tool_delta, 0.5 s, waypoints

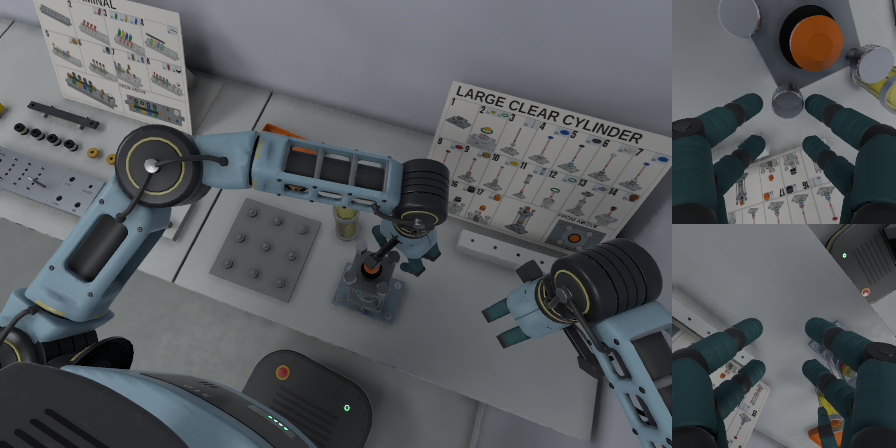R 236 606 94, 0 100 0, -91 0 -42, 30, tips 18 -23 131, 19 23 131, -19 23 131, -19 -23 131. L 85 670 221, 0 100 0, -68 0 74, 29, tips 18 23 131, 19 -23 131, -19 -23 131, -19 23 131. Base. Camera 886, -4 93 38, 100 5 0

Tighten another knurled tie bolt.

R498501499500500500501t500500500i500500500m500500500r500500500 L500502500500500500493t500494500i500506500m500506500r500494500 B500500500
